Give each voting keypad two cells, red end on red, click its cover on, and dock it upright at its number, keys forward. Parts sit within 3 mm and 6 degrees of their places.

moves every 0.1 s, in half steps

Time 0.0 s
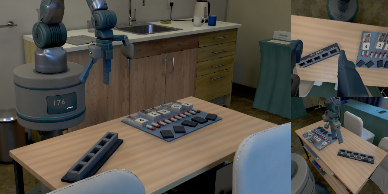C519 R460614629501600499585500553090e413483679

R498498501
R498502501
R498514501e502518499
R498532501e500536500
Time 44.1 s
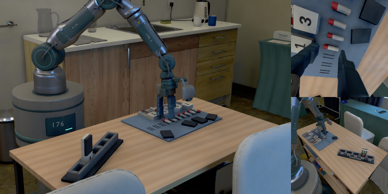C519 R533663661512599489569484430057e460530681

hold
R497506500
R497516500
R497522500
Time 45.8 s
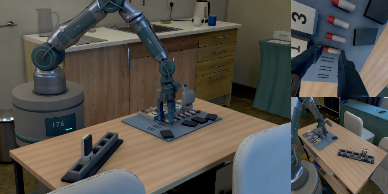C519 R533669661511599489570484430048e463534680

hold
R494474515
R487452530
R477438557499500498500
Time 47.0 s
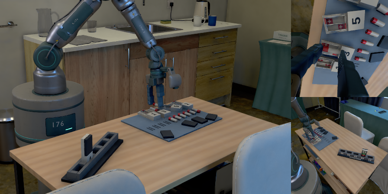C519 R521661695513598488570482431048e453523699

R496504505
hold
hold
R497496500
hold
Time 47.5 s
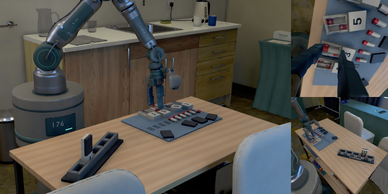C519 R521662695512598488570483430048e454523699

R497498500
R498502501
R498508501
R498512501499502498500
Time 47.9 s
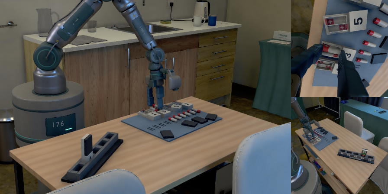C519 R521663695512599488570483430048e454524699

R498510501
R498508501500500500500
R497506500500500500503
hold
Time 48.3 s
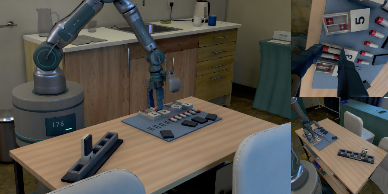C519 R521666695513598488569482430048e456525700

hold
hold
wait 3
R500488500500500500504
R498480501
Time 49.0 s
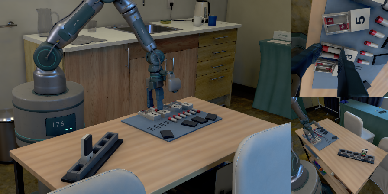C519 R521665695513598488569482430051e456525700

R489482508506500505500
R476490518512498509500
R472498523514498512500
R472504523512500513500
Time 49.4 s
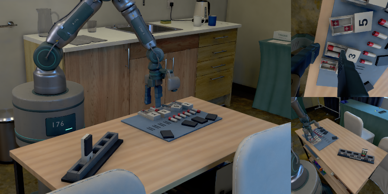C519 R518663698507600494570490430055e454524699

R482514513509500508500
R492520506
R496524501
R496532501
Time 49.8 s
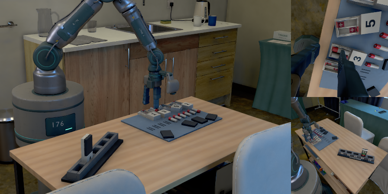C519 R516665700504600498571495429055e456525698

R496534501
R494532502
R494532502500500503500
hold
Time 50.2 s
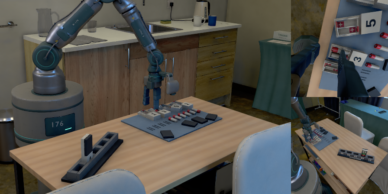C519 R516666700505600498570495429055e456526698

hold
R494536502
R494538502
R494540502
hold
R494542502
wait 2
R494528502
R494514502
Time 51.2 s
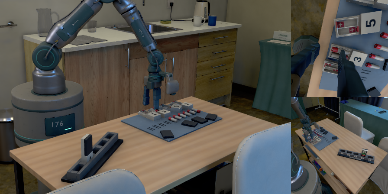C519 R516666700505600498570495429055e456526699

R494500502
R494490502
R494484502
R497482500
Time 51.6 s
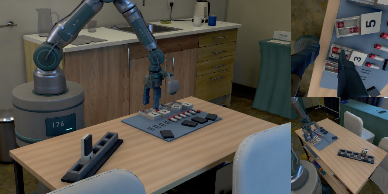C519 R516665700503600498571496429055e455525699

R502486503
R507490510
R511498514
R510504513
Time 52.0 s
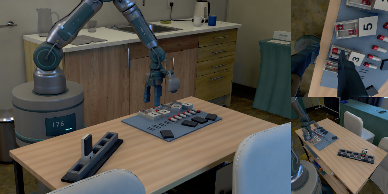C519 R518663702503600498571496429055e455525699

R506512508
R500520503
R498524501
R497524500
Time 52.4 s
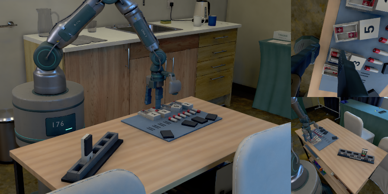C519 R519666703503600497571496429055e458527700

R499524498
R499524498
hold
hold
R499514498
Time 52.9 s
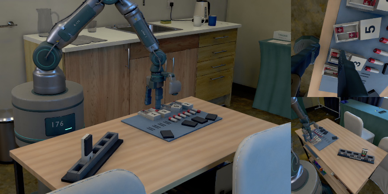C519 R518667703503600497571496429055e458527700

R499504498
R499492498
R499482498
R497478500
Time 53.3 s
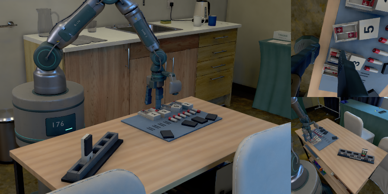C519 R519666703503600497571496429055e457526700

R496480498
R487488490
R478492481
R472498476
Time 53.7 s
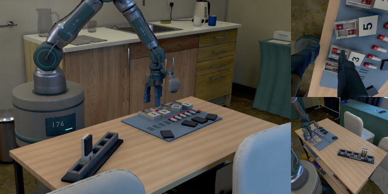C519 R517663700503600498571496429055e455524699

R473504478
R480514487
R492518496
R497524500
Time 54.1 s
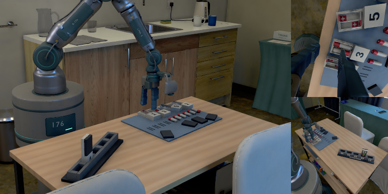C519 R513666697503600498571496429055e455524697

R497524500
R497526500
R497528500
hold
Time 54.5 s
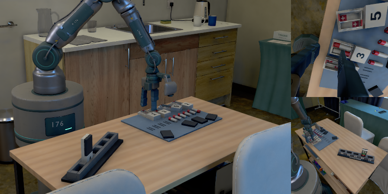C519 R513667697504600498571495429055e456525697

hold
R497514500
R497504500
R497494500
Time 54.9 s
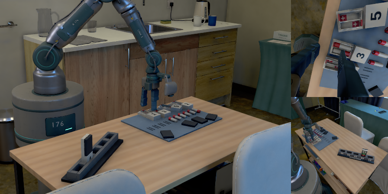C519 R513667697503600498571496429055e455525697

R499482498500498500500
R505474494500488500500
R516474488499474498500
R538478474499452498500
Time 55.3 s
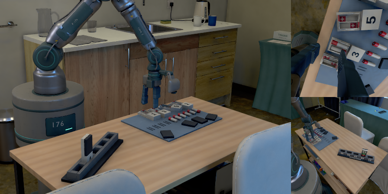C519 R516663695504600498579495439055e454523696

R555480464499430498500
R565486457499418498500
R566494458499416498500
R566498458500418497500
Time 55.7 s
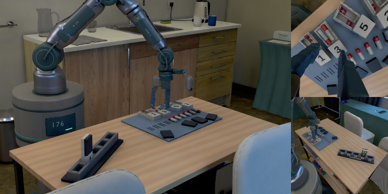C519 R528661688505600499599495485055e458527691

R566498458500418497500
R565496457499418496500
R563498458501416494500
R563500458502416496500
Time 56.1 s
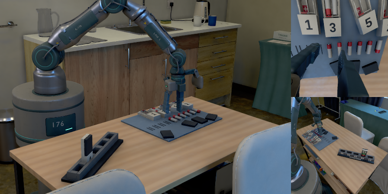C519 R544661677507600504586493550055e465535686

R563504458502418496500
R560510463500426497500
R549514468500436497500
R533512478502454499500
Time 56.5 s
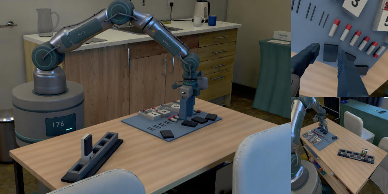C519 R554663670505600507555492583055e472546680

R519508486502470499500
R508504494
R502502499
R497502500499500498500
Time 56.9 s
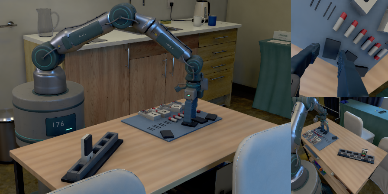C519 R557665668504600508543491590055e474550679

R497500500
hold
hold
R496506501
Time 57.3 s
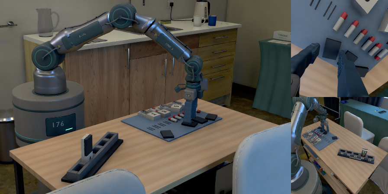C519 R557665668505600508543491590055e474550679

R496516501
R496522501
R497520500
R497512500
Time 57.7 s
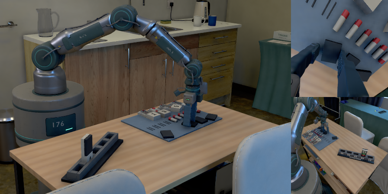C519 R557670668505600508543491590055e476552678

R498504501
R498498501
R498498501500500500485
hold
hold
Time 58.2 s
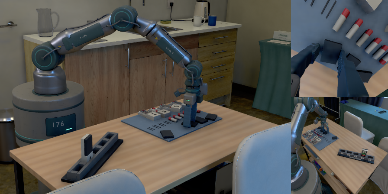C519 R557671668504600508543491590051e476553678

hold
hold
hold
R497496500500500500494
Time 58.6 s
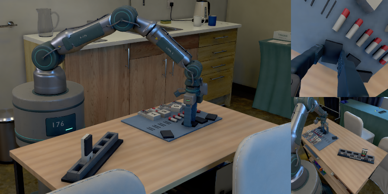C519 R557671668505600508543491590045e476553678

hold
hold
hold
R489480506500488500500
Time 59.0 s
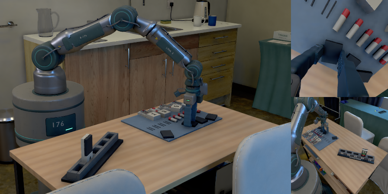C519 R557670668504600508543491590045e476553678

R481464512500470500500
R466452521500444500500
R452458529500420500500
R444472532500408500500
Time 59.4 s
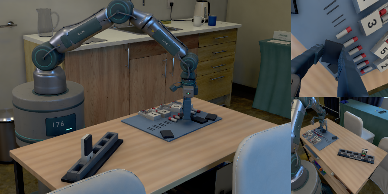C519 R550662673502600508499492600045e472545680

R442488533501406502500
R444498532500406503500
R444498532500406503500
R444496532501404502500
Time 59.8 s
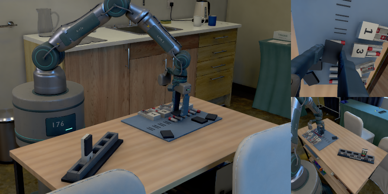C519 R540662679496600507443492582045e468539684

R444496532500404500500
R446496531500406500500
R444496532498406501500
R446498531498406501500
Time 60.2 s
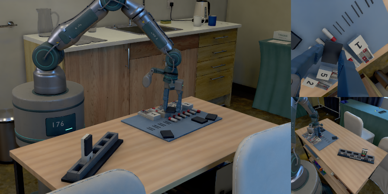C519 R527662686493600501402492519045e463533689

R446498531500406500500
R446498531501406502500
R447496530500408500500
R455498526500420500500
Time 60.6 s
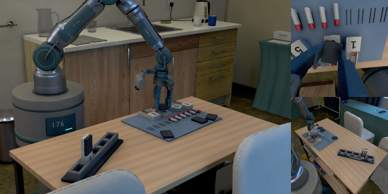C519 R518662692493600497408493461045e458527694

R461498522500434500500
R474498515500454500500
R483498510500472500500
R491500504500488500500
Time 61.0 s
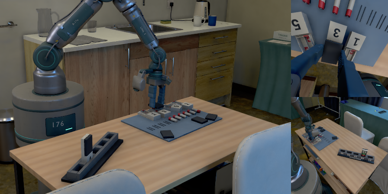C519 R513662695495600494428492431045e455524697

R496504501
R497504500
R498502501
R498498501500500500500
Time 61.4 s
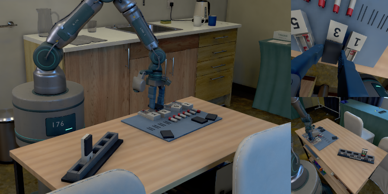C519 R512664695495600494429492430045e455525697

hold
hold
R497504500
R497510502
R498514501
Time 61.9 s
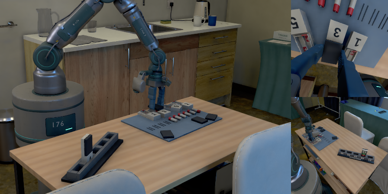C519 R512665695495600494430492429045e456525697

R498514501
R499514498
R497514500
R497516500
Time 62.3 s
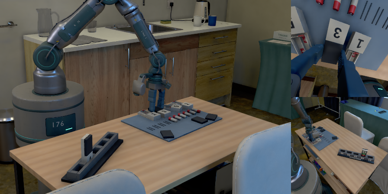C519 R512668695495600494430493429045e458527697

R498520501498500501500
hold
hold
R497510500
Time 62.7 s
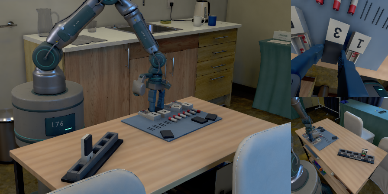C519 R512668695495600494430492429045e459528697

R498500501
R502498503
R506496508500500500510
R503496508500500500508
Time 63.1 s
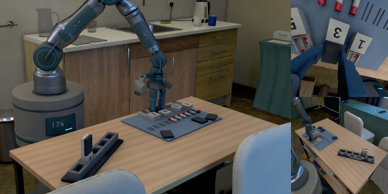C519 R514668696494600494429492430045e459528698

hold
hold
R497498500
R495498494496500495500
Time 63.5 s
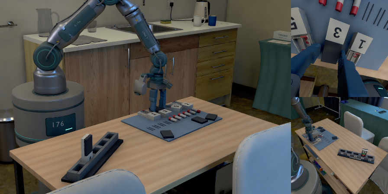C519 R514668696495600494429492430053e459528698

R494500489492500489500
R499498488486498481500
R506500491482498476500
R507498492482500476500
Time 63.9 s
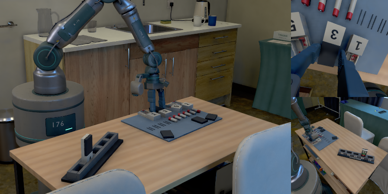C519 R514668694506599485429494430053e456525700

R507498492484500479500
R505498494485500484500
R505498494486500485500
R505498494488500484500
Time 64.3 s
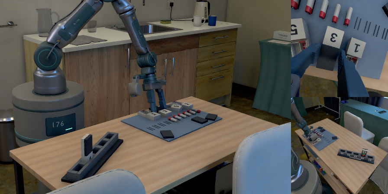C519 R515668693518595475428495430053e455525703

R504498495488498484500
R504498495488498484500
R505498496488500484500
R506496495488500484500
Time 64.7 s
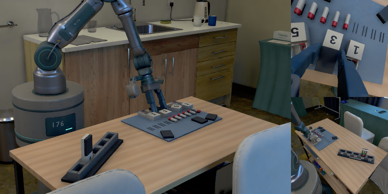C519 R517669692530590467428498430053e455525706

R505496494487500482500
R505496494484500479500
R508496494482500476500
R508496494482498476500
